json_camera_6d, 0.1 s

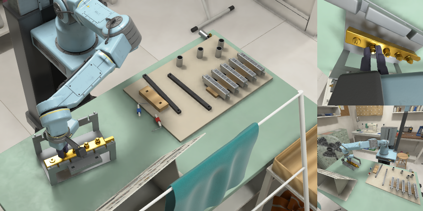R -294 146 1610, -2 66 75, 44 -67 60, 12. Camera 1369, 3 -66 -75
{"arm": {"position": [-0.294, 0.146, 1.610], "rotation": [-0.897, -0.347, 0.275, 0.442, -0.667, 0.600], "gripper": 0.012}}

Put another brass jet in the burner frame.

{"arm": {"position": [-0.297, 0.144, 1.613], "rotation": [-0.572, -0.628, 0.528, 0.820, -0.416, 0.393], "gripper": 0.000}}
